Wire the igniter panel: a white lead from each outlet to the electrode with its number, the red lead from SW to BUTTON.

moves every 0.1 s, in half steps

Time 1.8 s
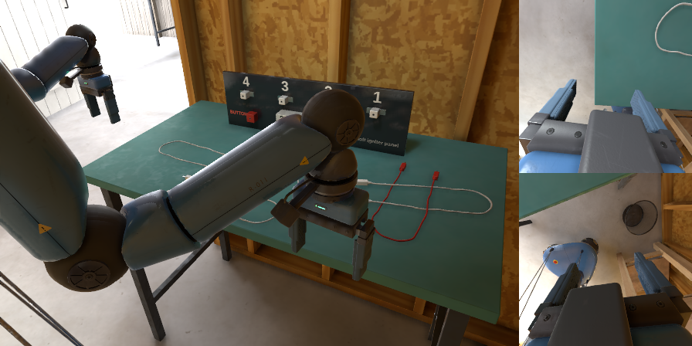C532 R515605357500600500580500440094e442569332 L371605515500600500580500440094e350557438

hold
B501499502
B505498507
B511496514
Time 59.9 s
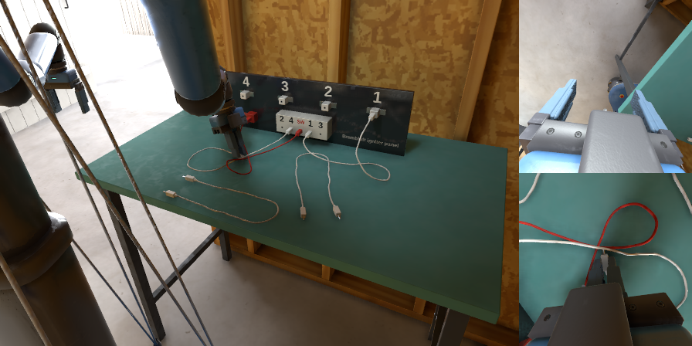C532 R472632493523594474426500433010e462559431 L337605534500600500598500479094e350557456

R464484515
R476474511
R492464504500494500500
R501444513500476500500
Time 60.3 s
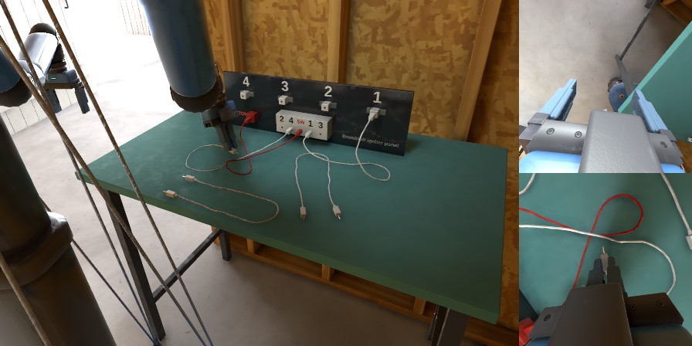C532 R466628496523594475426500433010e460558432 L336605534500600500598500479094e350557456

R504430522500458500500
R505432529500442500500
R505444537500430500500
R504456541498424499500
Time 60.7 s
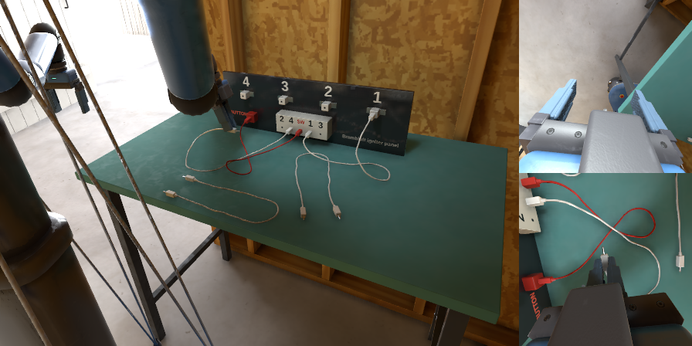C532 R467612503531594487461500408010e459559431 L337605534500600500598500479094e350557456

R503466543498424499500
R503474543500424500500
R501478542502422501500
R501480542500422500500
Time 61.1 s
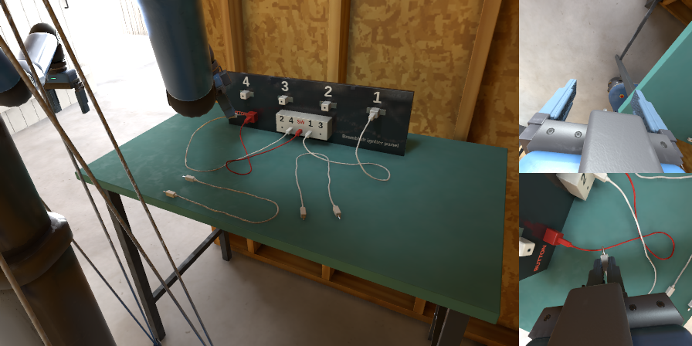C532 R467607511534594504512500401010e458560430 L337605534500600500598500479094e350557456

R503482543500424500500
R502484547500424500500
R505486551500426500500
R507492550500436500500
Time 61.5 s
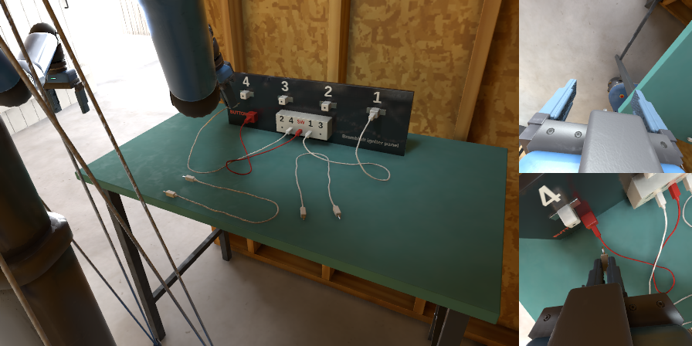C532 R468602523524594523570500428010e460559430 L337605534500600500598500479094e350557456

R511498548500448500500
R512500539502466501500
R511504527502484501500
R506502513
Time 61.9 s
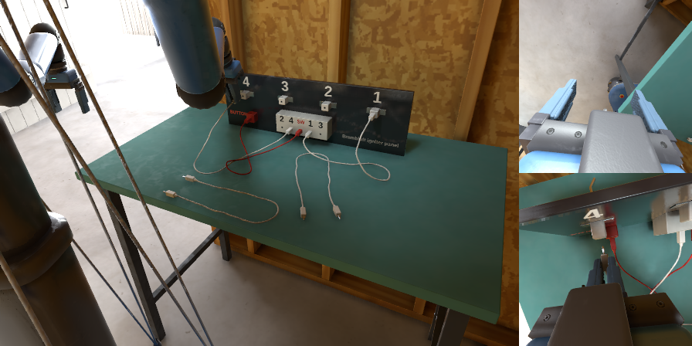C532 R470603531517594529586500450010e463557435 L337605534500600500598500479094e350557456

hold
R501500498
R501500498
hold
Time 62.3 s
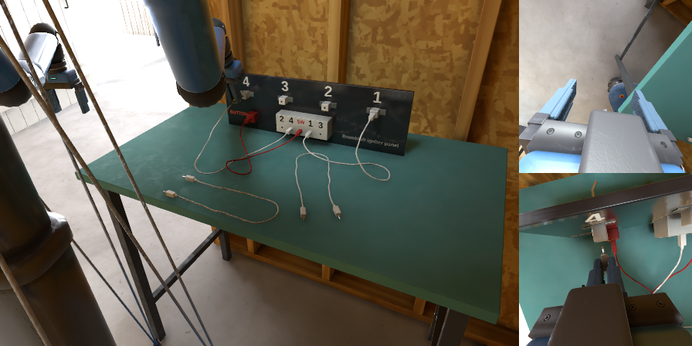C532 R470603532517594530586500450010e463556435 L337605534500600500598500479094e350557456

hold
R502498504
R504498505501500498500
R504498508
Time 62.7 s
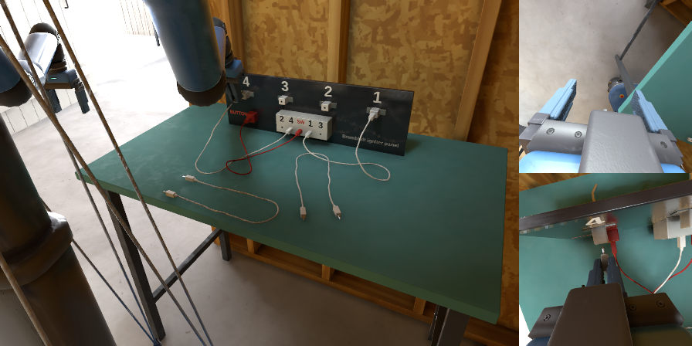C532 R471603533517594530586500450010e463556436 L337605534500600500598500479094e350557456

R506500509
R508500513
R508498513
R506500509
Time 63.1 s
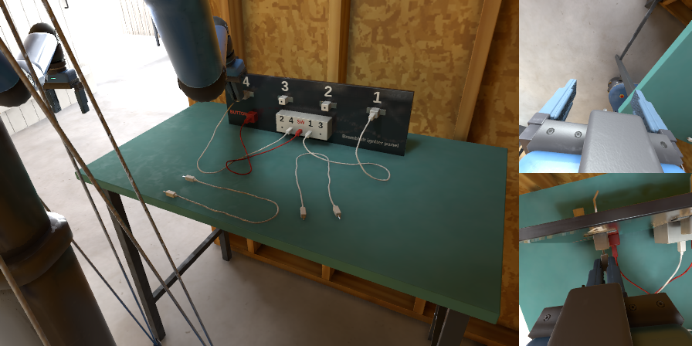C532 R472603535517594530587500450010e463555438 L336605534500600500598500479094e350557456

hold
hold
hold
R508500510
R512500518503500499500
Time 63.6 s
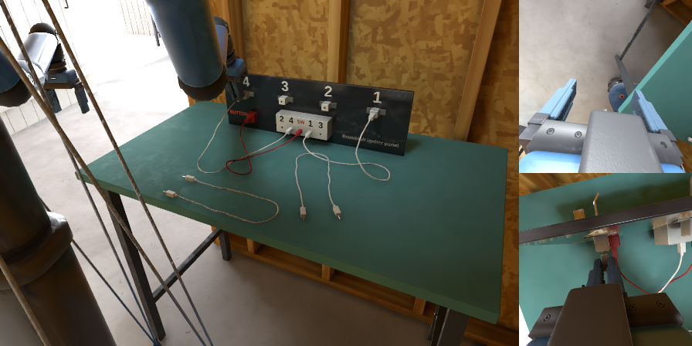C532 R472603535517594530587500450010e464554439 L336605534500600500598500479094e350557456

R514500522504500498500
R515500524
R513500523
hold
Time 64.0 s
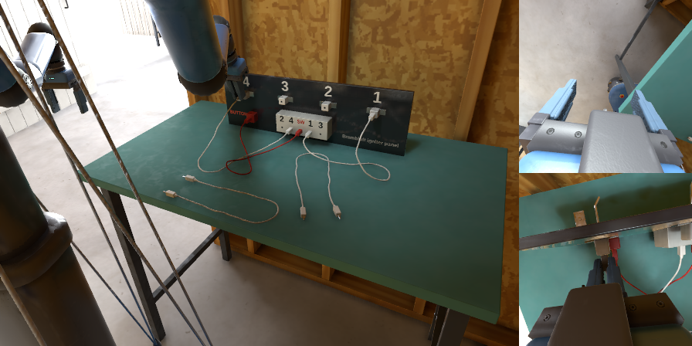C532 R473603536517594529587500450010e464552441 L336604533500600500598500479094e350557456

R508500513
R502500504503500499500
R500500500
R498500496500500500500
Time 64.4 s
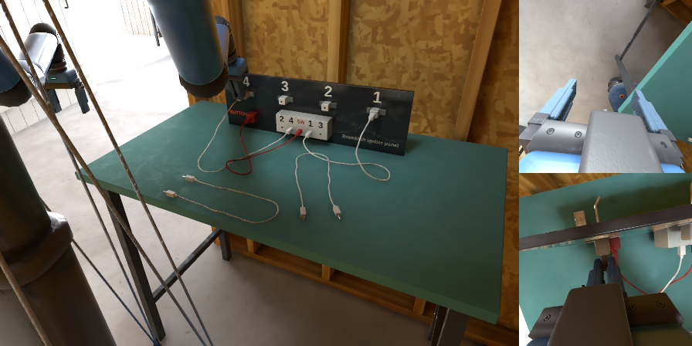C532 R473603536517594529587500450010e464554439 L337605534500600500598500479094e350557456

hold
hold
hold
hold
R498500496500500500511
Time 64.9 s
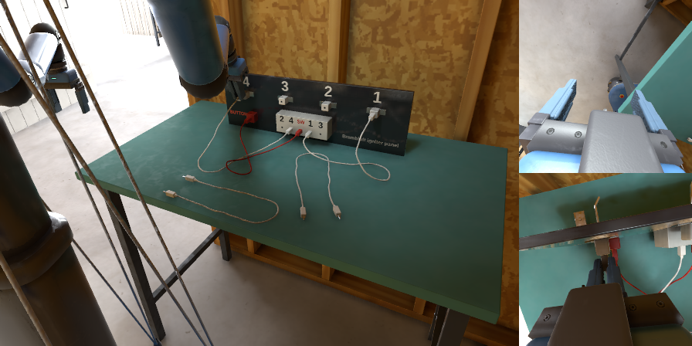C532 R473603536517594530587500450010e464554439 L337605534500600500598500479094e350557456

hold
hold
hold
hold
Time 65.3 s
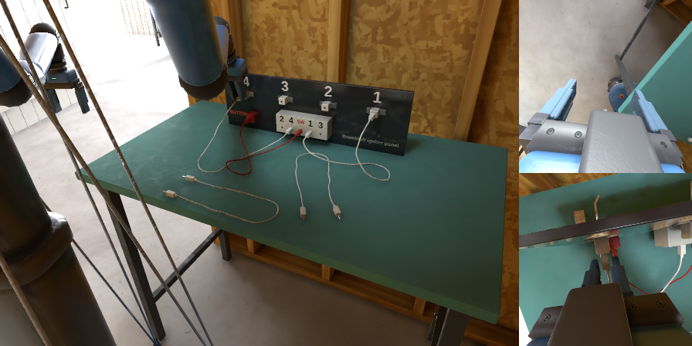C532 R473603536517594530587500450021e464554439 L337605534500600500598500479094e350557456

hold
hold
hold
R497486491500498500500
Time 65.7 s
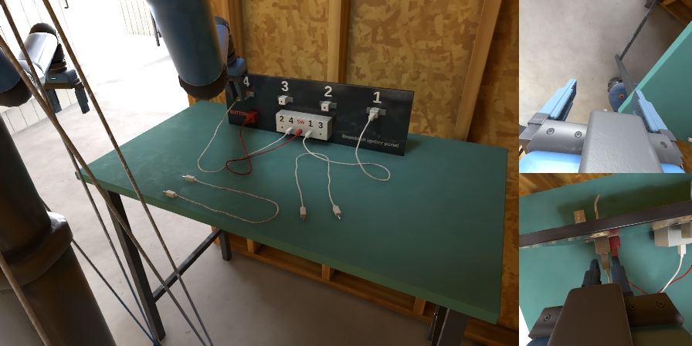C532 R473603536517594529587500450021e464554439 L337605534500600500598500479094e350557456

R488474478500492500500
R473474451500474500500
R460482423500454500500
R450500405500438500500
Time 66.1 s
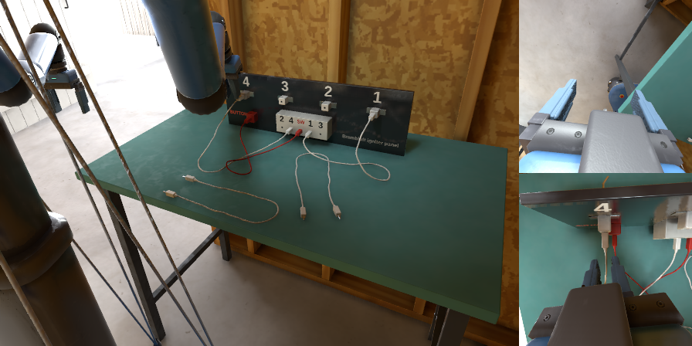C532 R467598526511594532595500468021e463560429 L337605534500600500598500479094e350557456

R445520394500430500500
R443534390499424502500
R443540390499424502500
R444544393500424500500
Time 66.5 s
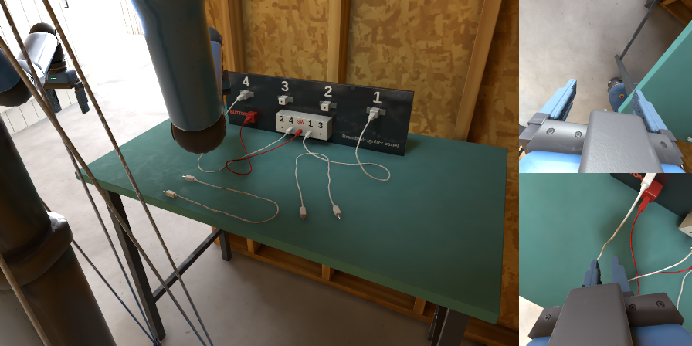C532 R457603505495594534599500516021e463569405 L337605534500600500598500479094e350557456

R444546393500424500500
R446548393500426500500
R451552396500430500500
R458552412499440502500
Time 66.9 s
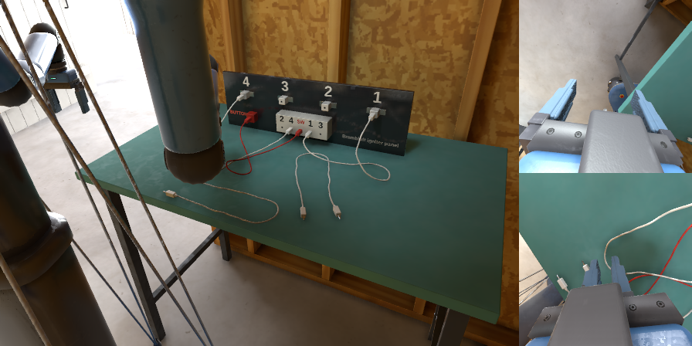C532 R444615479476594525570499571021e464571385 L337605534500600500598500479094e350557456

R467548430499452502500
R479540455500468500500
R489528476500484500500
R496514492
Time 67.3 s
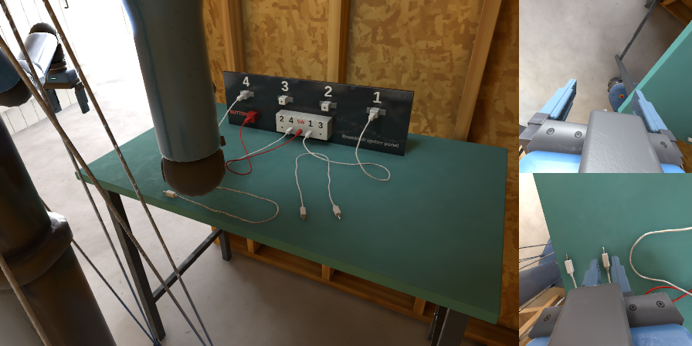C532 R439623468470594518550500587021e465571378 L337605534500600500598500479094e350557456

hold
R500500500
hold
R500502500
R503512499
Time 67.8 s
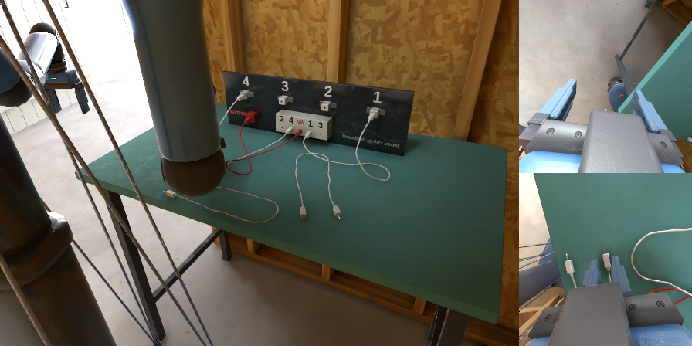C532 R439624468470594517550500587021e465571378 L337605534500600500598500479094e350557456

R504524498
R504530498
R503532499
R500526500
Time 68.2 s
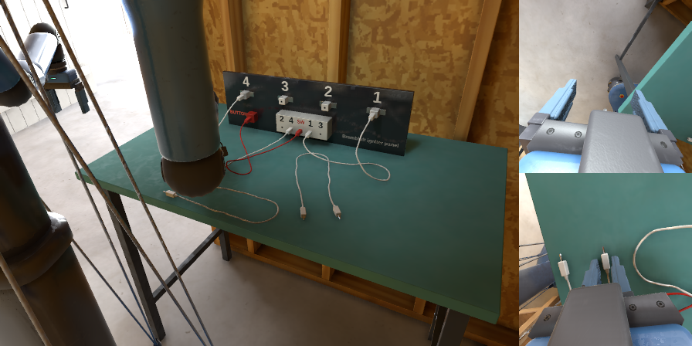C532 R440631467470594517550500587021e465571378 L337605534500600500598500479094e350557456

R500516500
hold
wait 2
R501500498500500500478
hold
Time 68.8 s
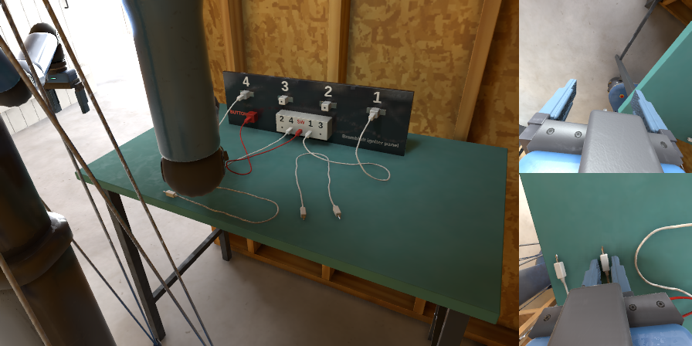C532 R440633467470594517550500587021e465571378 L337605534500600500598500479094e350557456

hold
hold
hold
hold
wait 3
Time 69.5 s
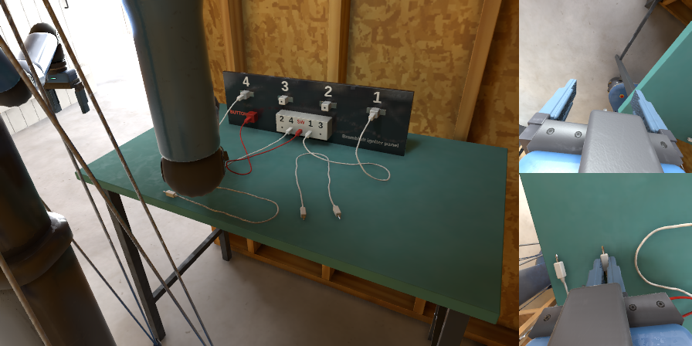C532 R440633467470594517550500587011e465571378 L337605534500600500598500479094e350557456

hold
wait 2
R503484502500502500500
R512468508500508500500
R532456524500528500500
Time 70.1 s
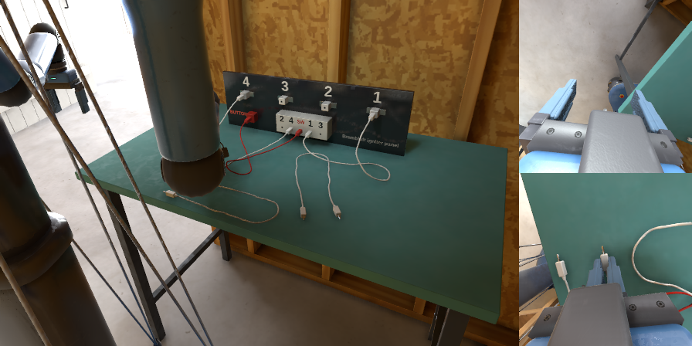C532 R441629468471594518552500585010e465571378 L337605534500600500598500479094e350557456

R557450540500548500500
R580456553498564499500
R592468561498574499500
R599478564500578500500
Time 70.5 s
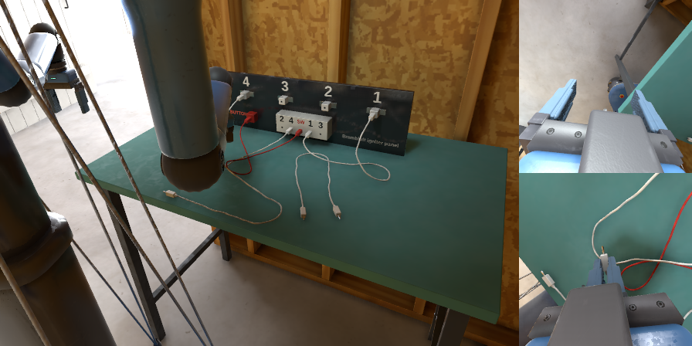C532 R454621477479594527580501559010e464571383 L337605534500600500598500479094e350557456

R601484565501578498500
R601488565501580498500
R601492565501580498500
R601498565501576498500
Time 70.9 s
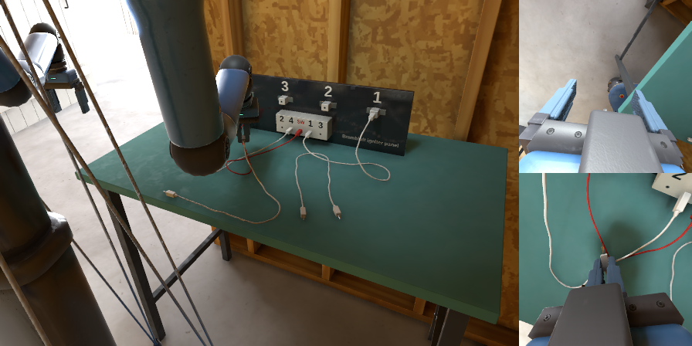C532 R479618494501594534600501496010e466571395 L337605534500600500598500479094e350557456

R597506567499570497500
R583516562498558499500
R566520553500540500500
R541520537501522498500
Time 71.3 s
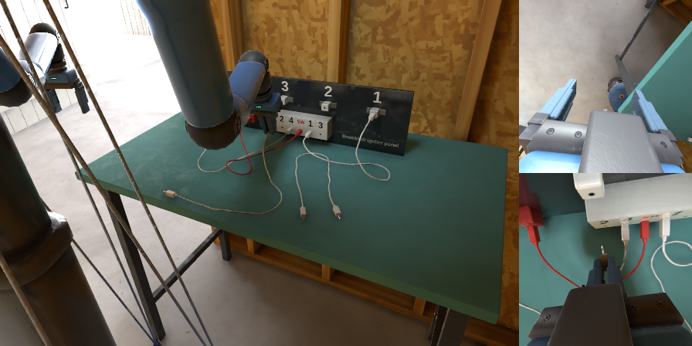C532 R497620507515594530589500454010e470567411 L337605534500600500598500479094e350557456

R521518523501510498500
R508510510
R501502503
hold
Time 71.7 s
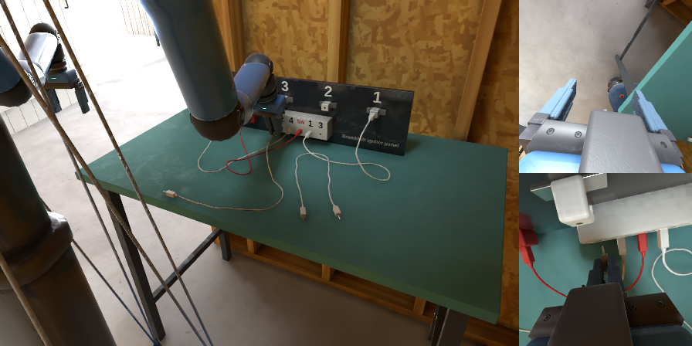C532 R500623510517594530586500450010e471566415 L337605534500600500598500479094e350557456

hold
R502500504
R504500508
R506500509503500499500
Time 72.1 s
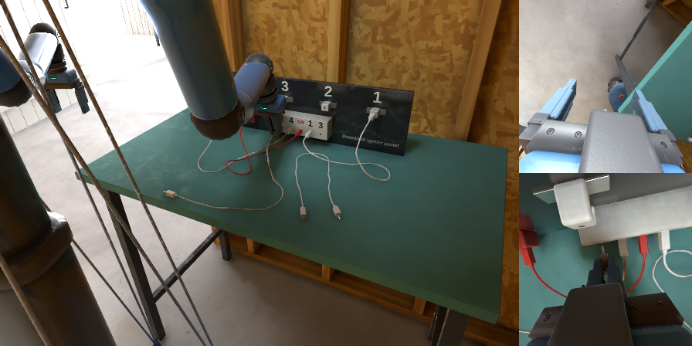C532 R501623511517594530587500450010e472566416 L337605534500600500598500479094e350557456

R506500509
R507500512500500500500
R509498516
R513498523
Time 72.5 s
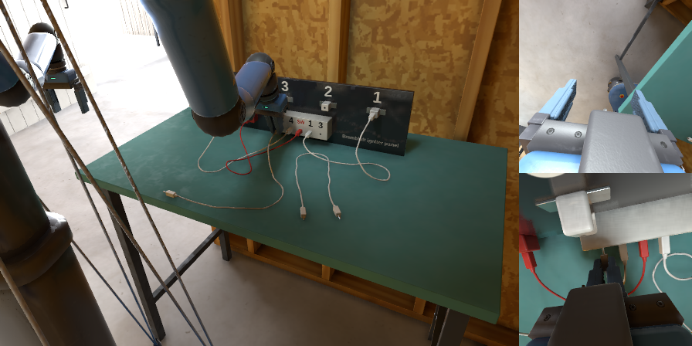C532 R502623513517594530587500450010e472565418 L336604534500600500598500479094e350557456

R515502524503500499500
R515502524504500498500
R515502524
R513502523
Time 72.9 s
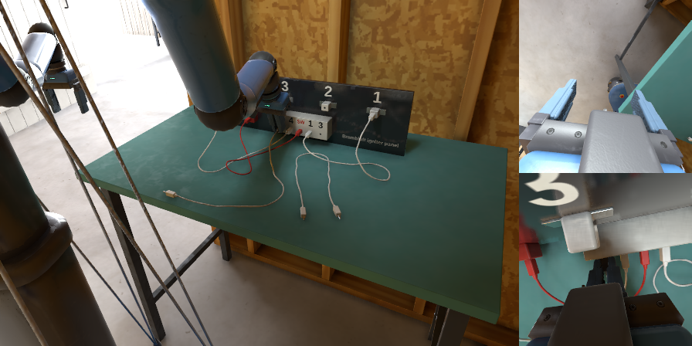C532 R503623515517594530586500450010e473563421 L336604533500600500598500479094e350557456

hold
R509502516
R504500505501500498500
R500500500500500500500
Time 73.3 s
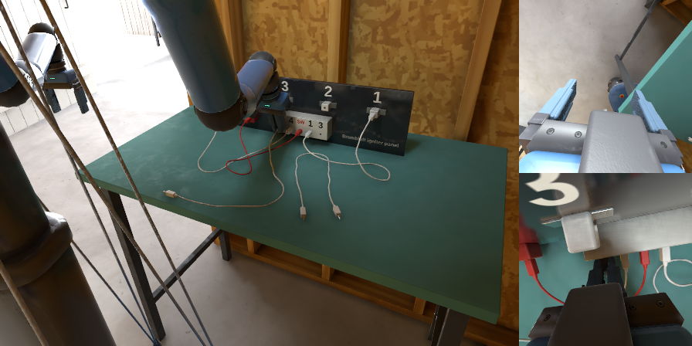C532 R503623515517594530586500450010e473564421 L336605534500600500598500479094e350557456

R499500497
R499500497
hold
hold
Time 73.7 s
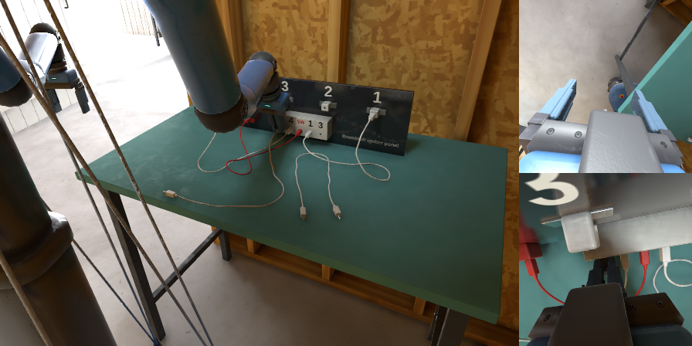C532 R503623515517594530587500450010e473564420 L337605534500600500598500479094e350557456

hold
R499500497499500502511
hold
R498500496
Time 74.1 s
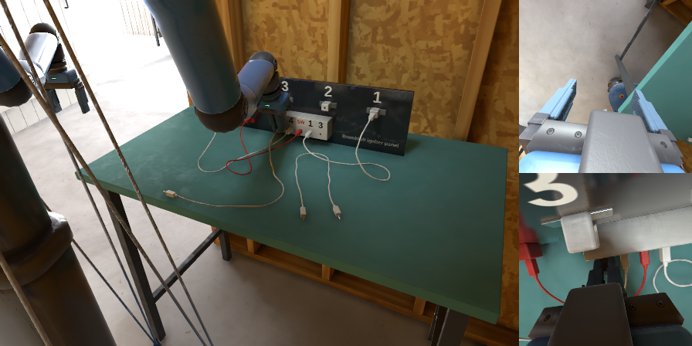C532 R503623515517594530587501450010e473564420 L337605534500600500598500479094e350557456

R498500496498500499500
hold
hold
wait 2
R500500500500500500478
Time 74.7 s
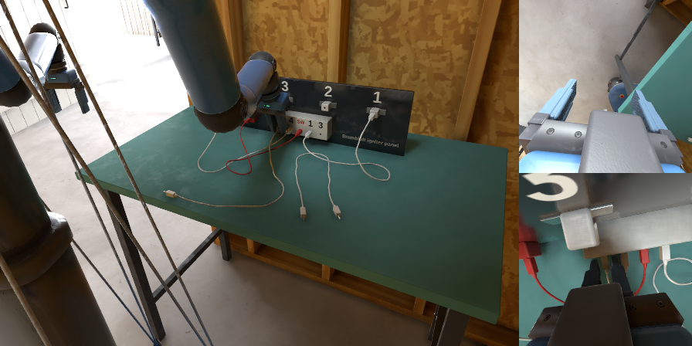C532 R503623515517594529587500450021e473564420 L337605534500600500598500479094e350557456

hold
hold
hold
hold
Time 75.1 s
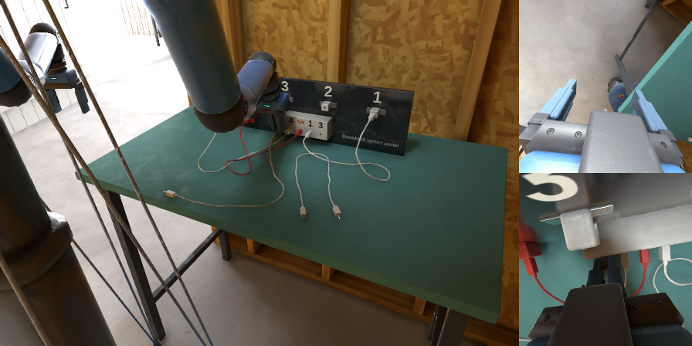C532 R503623515517594529587500450010e473564420 L337605534500600500598500479094e350557456

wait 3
R506500509503500499500
R509500518
R516500527504500498500
R520500535
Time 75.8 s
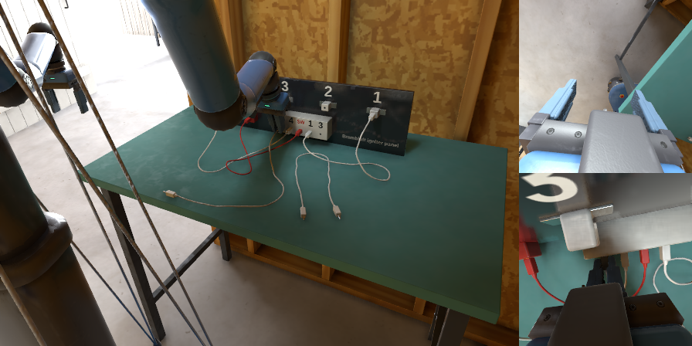C532 R503623515517594529586500450010e473563421 L336604533500600500598500479094e350557456

R522500536
hold
R515502524
R509500516504500498500
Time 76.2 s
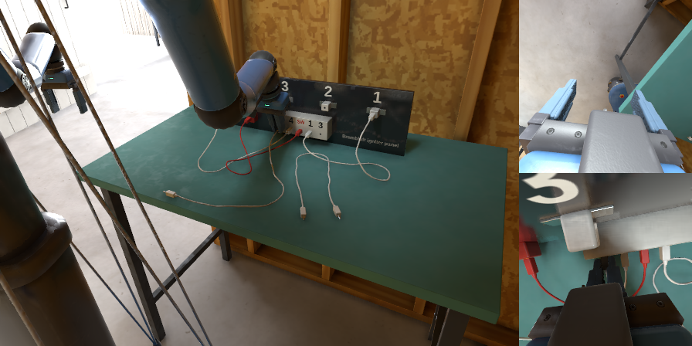C532 R503623515517594529587500450010e474563422 L336604533500600500598500479094e350557456

R506500509503500499500
R503500507
hold
R504500508
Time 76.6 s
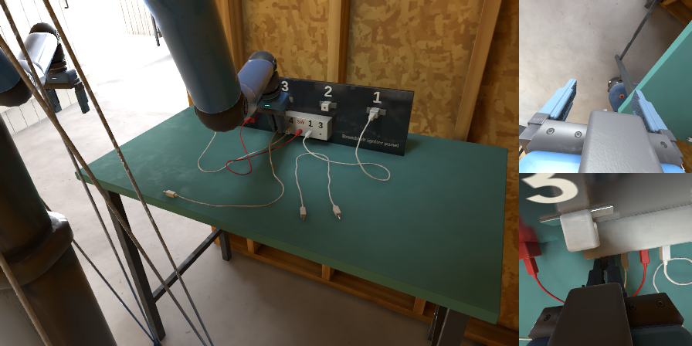C532 R503623515517594529586500450010e473564421 L337605534500600500598500479094e350557456

hold
hold
R503500507500500500511
hold
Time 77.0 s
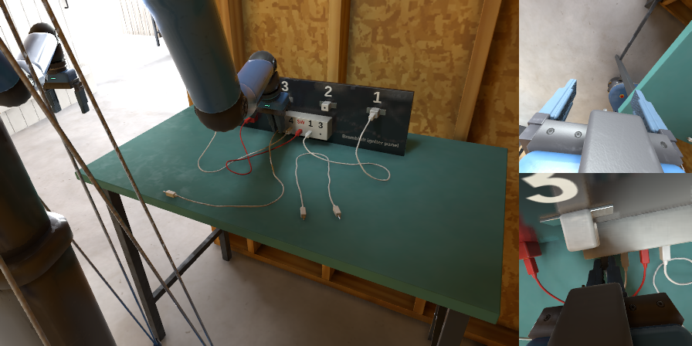C532 R503623515517594529586500450010e473564421 L336605534500600500598500479094e350557456

hold
hold
hold
hold
